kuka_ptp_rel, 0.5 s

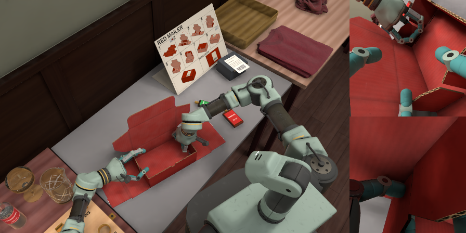R joints 86 22 -108 101 -135 82 151, 519 -73 15, 23 1 -97, -1 100 0, 0, tips 0 -11 132, 5 4 131, -6 4 131. L joints 54 54 -72 89 -45 58 129, 502 142 108, 8 -96 -25, -87 5 -50, 75, tips 0 48 147, 39 -23 147, -37 -24 146. Torso joints 326. Base. Camera -65 337 1185, 50 -32 -81, -54 -84 0

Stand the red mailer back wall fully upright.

R: GRIP(7.7)
R: SET_thumb({thumb_x 0.0, thumb_y -13.9, thumb_z 8.0})
R: SET_index({index_x 17.5, index_y 9.8, index_z 11.6})
R: SET_middle({middle_x -18.6, middle_y 9.7, middle_z 11.3})
L: GRIP(85.2)
L: SET_thumb({thumb_x 0.0, thumb_y -3.9, thumb_z -0.1})
L: SET_middle({middle_x -3.8, middle_y 1.9, middle_z -0.1})
